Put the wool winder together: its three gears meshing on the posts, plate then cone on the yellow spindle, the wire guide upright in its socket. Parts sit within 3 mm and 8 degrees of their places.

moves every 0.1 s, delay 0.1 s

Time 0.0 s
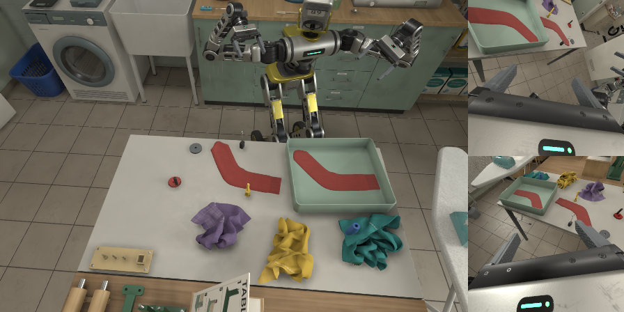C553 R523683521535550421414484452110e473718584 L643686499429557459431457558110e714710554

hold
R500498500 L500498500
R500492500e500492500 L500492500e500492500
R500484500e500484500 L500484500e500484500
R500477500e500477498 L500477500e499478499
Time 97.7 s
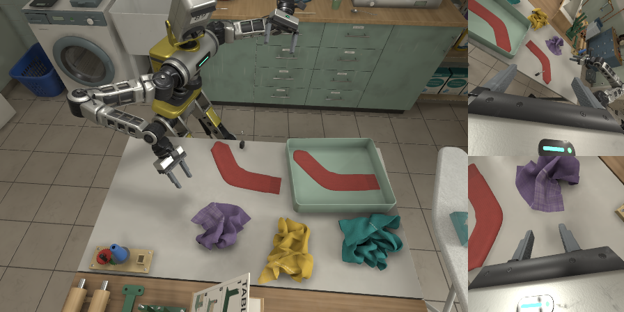C553 R458729393542585467451490413050e369674436 L547661500482557420411457489110e554685589

R525501533502482502500e509508485
R526501534502482502500
R526501534502482502500
R525501534502482502500
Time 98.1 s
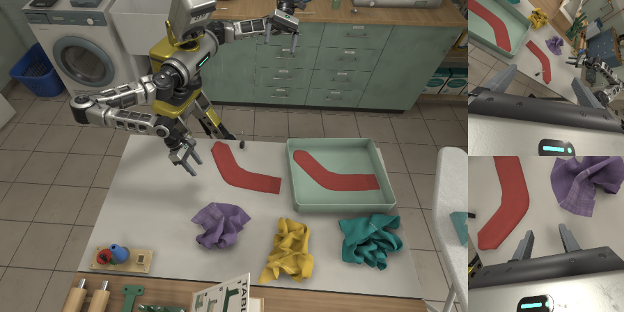C553 R471730409546587484480492402050e374677428 L547661500482557420411457489110e554686589

R524501534502482502500
R524501534502482502500
R524501534502482502500
R524500534502482502500
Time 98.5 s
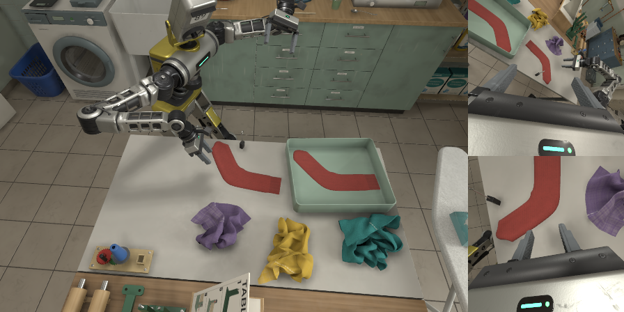C553 R481730424546589499508495400050e384681418 L547661500482557420411457489110e554685589

R524500534502482502500
R524501534502482502500
R524501534502482502500
R522501532502482502500
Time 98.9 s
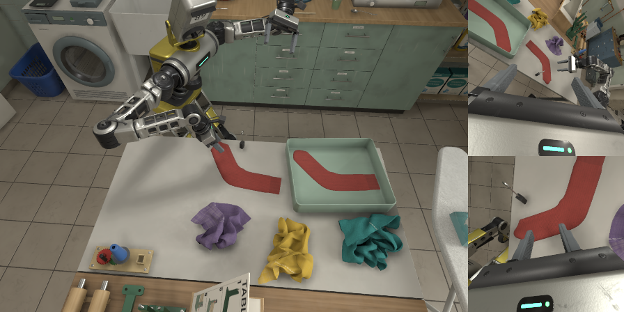C553 R492731439541590513535498406050e401688408 L547661500482557420411457489110e554685589

R518500526501485501500
R513500519501490501500
R507500510501495500500e514501497
hold
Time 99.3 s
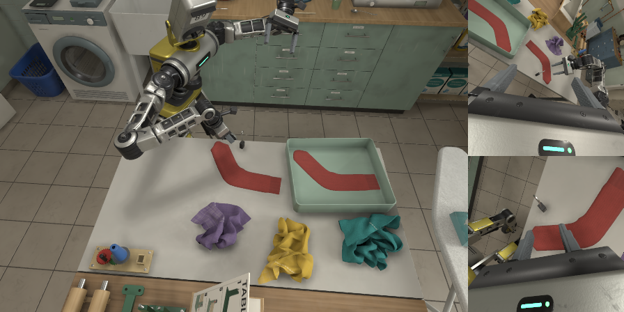C553 R497731447537591521549500413050e414693404 L547661500482557420411457489110e554686589

R500500500500500500500
hold
hold
hold
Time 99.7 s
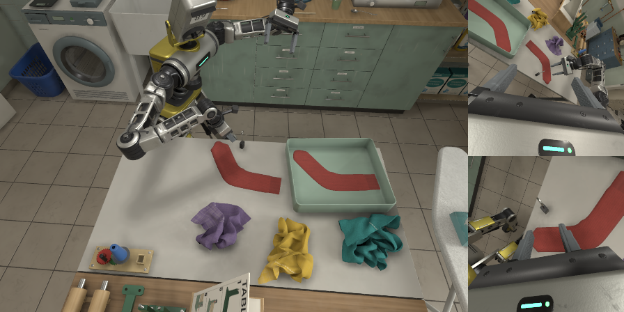C553 R498731448536591521550500413050e414692404 L547661500482557420411457489110e554686589

R506509504500500500484
R513518508
R518525511
R519527511
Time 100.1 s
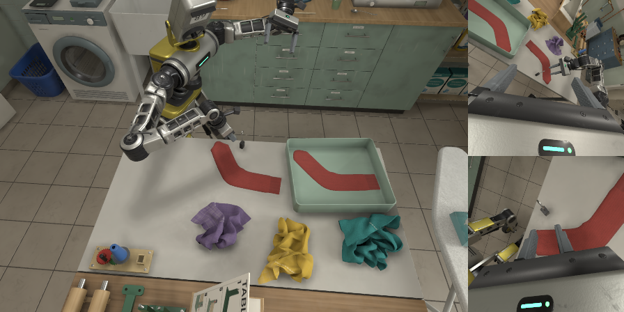C553 R501736450536591521550500413034e420696403 L547661500482557420411457489110e554686589

R517524510
R514519508
R511515507
R509512505
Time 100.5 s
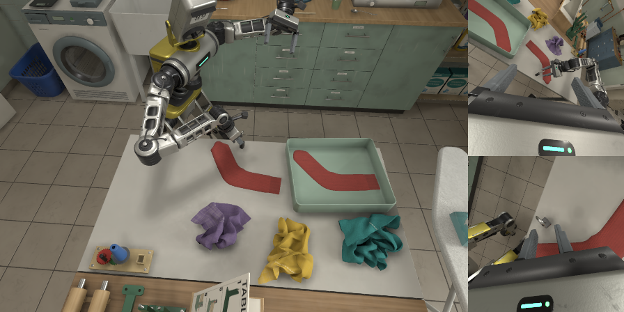C553 R508746454536591521550500413034e428701404 L547661500482557420411457489110e554686589

R505507503
hold
hold
hold
hold
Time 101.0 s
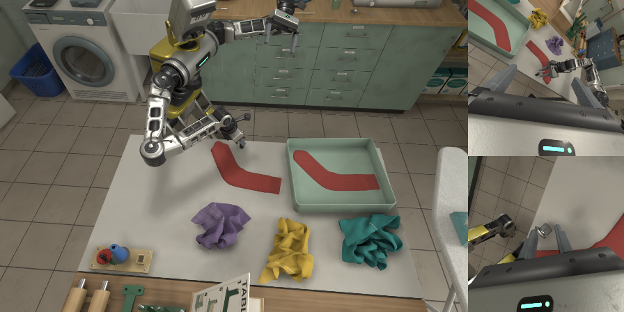C553 R510748455536591521550500413034e430703404 L547661500482557420411457489110e554686589

R500500500500500500466
hold
hold
hold
R499493498
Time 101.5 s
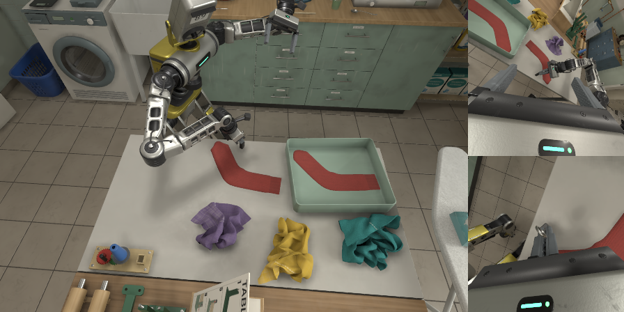C553 R510748455536591521550500413002e430703404 L547661500482557420411457489110e554686589

R498482496
R496480491500504500500
R495488487500511500500
R493495483500516500500
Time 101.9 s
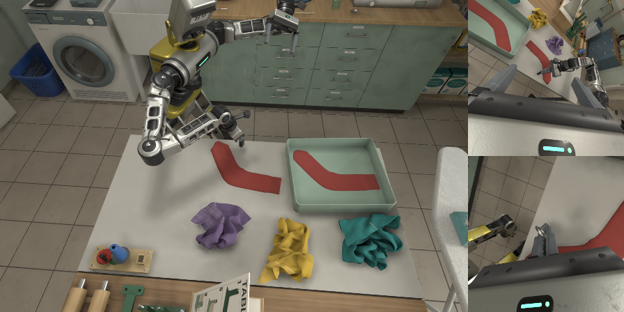C553 R509742451538591518543500410002e427700403 L547661500482557420411457489110e554686589

R491497478500518500500
R489498474500519500500
R488498473500519500500
R487497471500518500500
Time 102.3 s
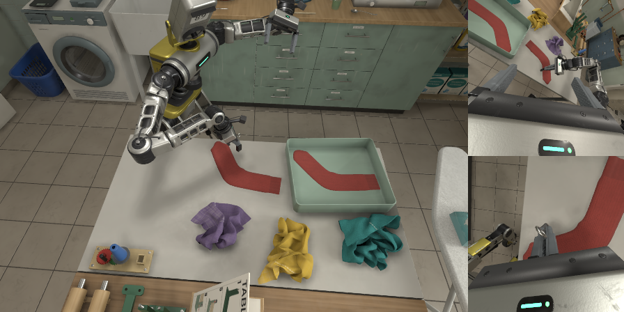C553 R504741441542591507516500401002e417696404 L547661500482557420411457489110e554686589

R485497470500518500500
R484498470499519500500
R483498470499519500500
R482498470500518501500
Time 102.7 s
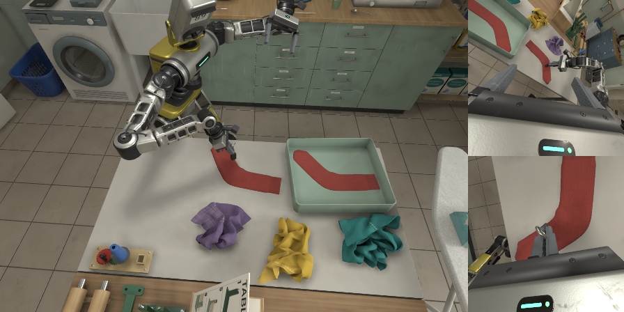C553 R498740430542590496492500400002e406692406 L547661500482557420411457489110e554686589

R480498471500518501500
R478498470500518500500
R475497467500518500500
R473497463500519500500
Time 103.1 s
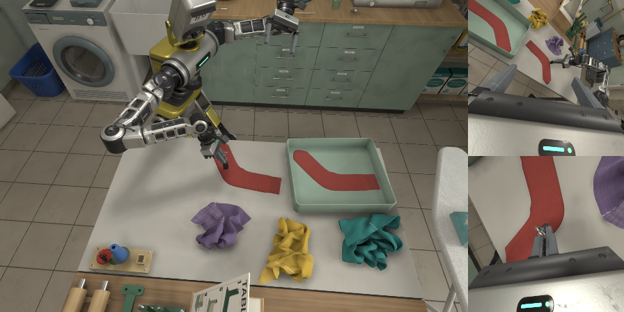C553 R489739416540591486465500406002e395686411 L547661500482557420411457489110e554686589

R471498462499519500500
R471498463499519500500
R472498465500518500500e483494513
R474498466500518500500e486496511
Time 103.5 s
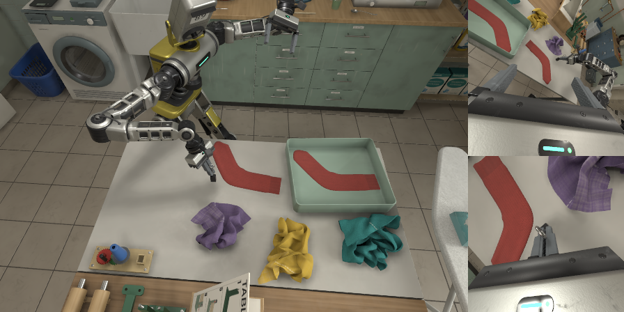C553 R477738400534591475440500420002e385681417 L547661500482557420411457489110e554685589

R475497466500519500500
R474498466500519501500
R474497466500518500500
R475498466499518500500
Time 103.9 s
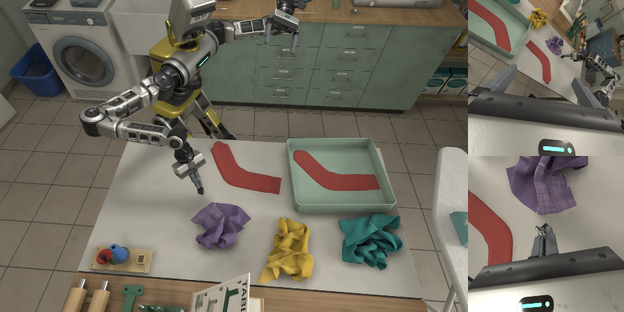C553 R464736384525591466418500442002e381678421 L547661500482557420411457489110e554686589

R476498466499518500500
R476497467500519501500
R477497468500519500500
R478498469500519500500
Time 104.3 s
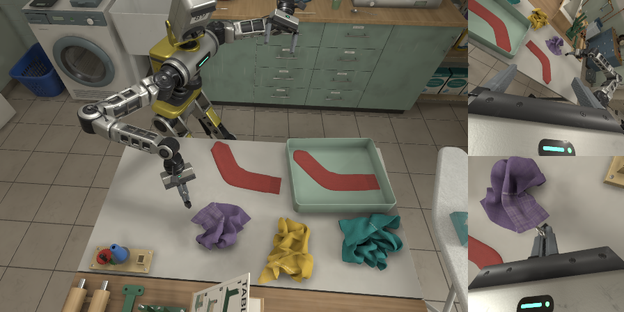C553 R455735371515591461407500464002e381677421 L547661500482557420411457489110e554686589

R478498470500518500500
R478497470499518501500e505505495
R478497470499518501500e506507494
R478498470500519500500
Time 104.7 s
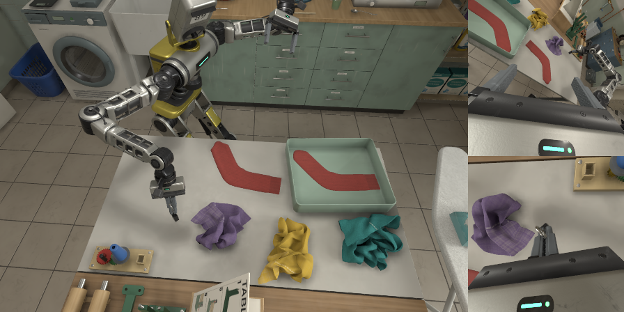C553 R445734358504591458400500491002e383679419 L547661500482557420411457489110e554686589

R478497470500519500500
R478497471499518500500
R478497471499518500500
R478498471500519500500
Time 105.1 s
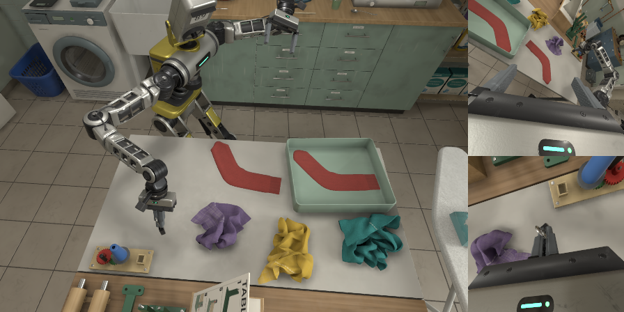C553 R435733345492591459402500519002e387681416 L547661500482557420411457489110e554686589

R479498470500519500500
R479497471499518501500
R478497471499518501500
R481500476499515500500
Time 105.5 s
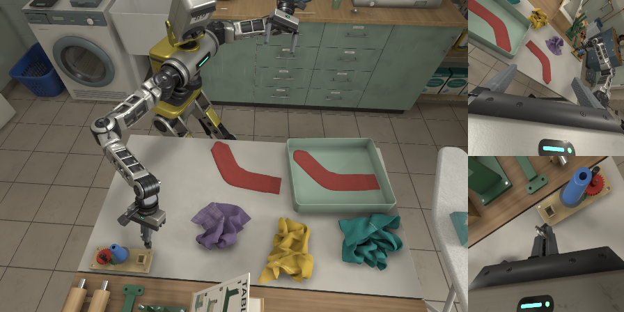C553 R426732332481591463411500545002e395686411 L547661500482557420411457489110e554686589

R488506484499510500500
R494510492499506501500
R497512497
R500509499500500500500
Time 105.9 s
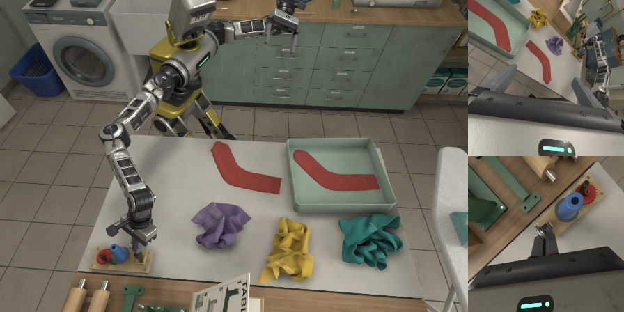C553 R421736326475590465418500558002e400688408 L547661500482557420411457489110e554686589

hold
R500500500
hold
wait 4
R500505500
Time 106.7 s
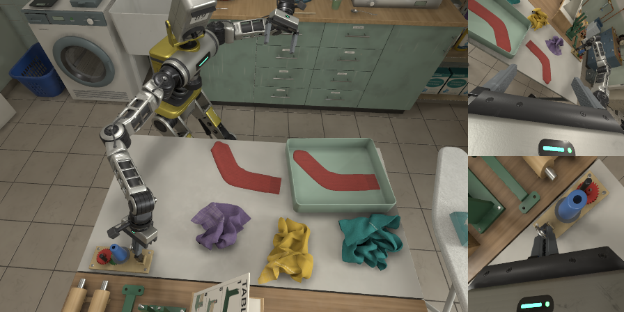C553 R421737326476591465418500557002e399688409 L547661500482557420411457489110e554686589

R500509500
R500510500
R500509500
hold
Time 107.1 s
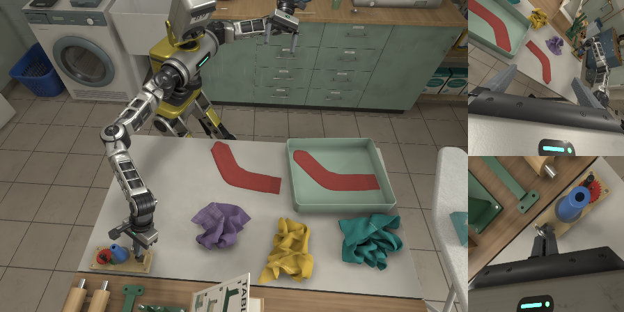C553 R421740326476591465418500557002e399689408 L547661500482557420411457489110e554686589

hold
hold
hold
R501503500
R501507500
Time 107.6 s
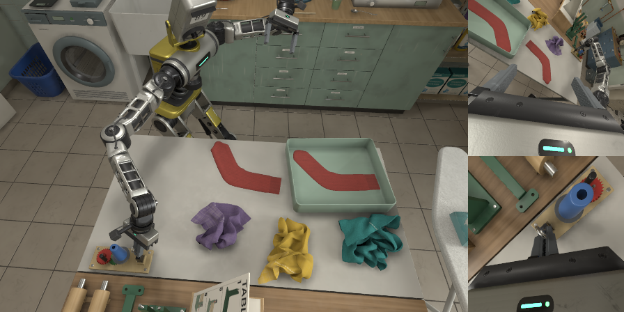C553 R421741326476591465418500557002e400689408 L547661500482557420411457489110e554686589

R501509500
R500508500
R500505500
hold
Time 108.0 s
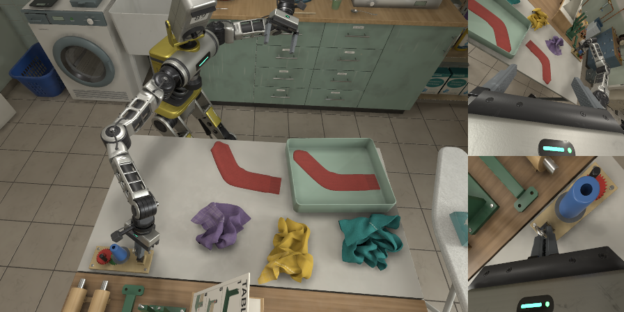C553 R421745326476591465418500557002e400689408 L547661500482557420411457489110e554686589

hold
R500500500500500500527
hold
hold
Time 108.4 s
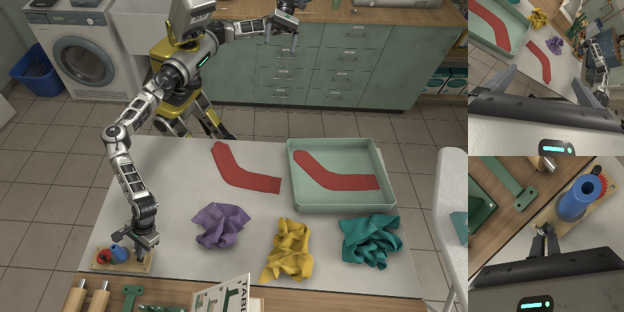C553 R421745326476591465418500557030e400689408 L547661500482557420411457489110e554686589

R500500500
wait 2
R504489505
R508478511
R511469516
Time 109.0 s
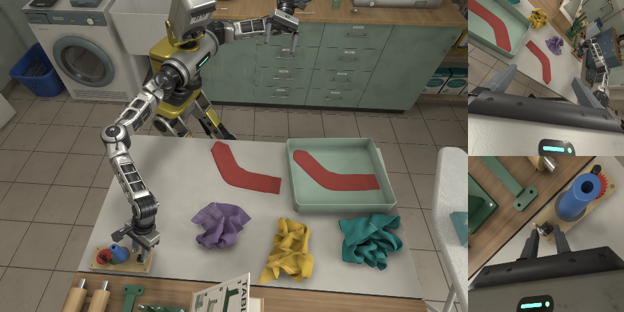C553 R423740328476591465418500557029e398688409 L547661500482557420411457489110e554686589

R514465521
R517463526
R519464528
R517470524
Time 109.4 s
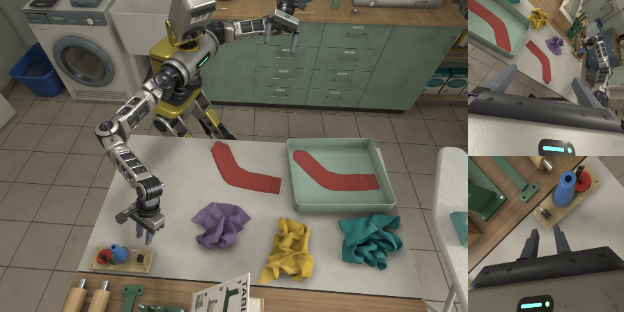C553 R430725339476590465418500557029e395685411 L547661500482557420411457489110e554686589

R512478517
R507489509
hold
hold
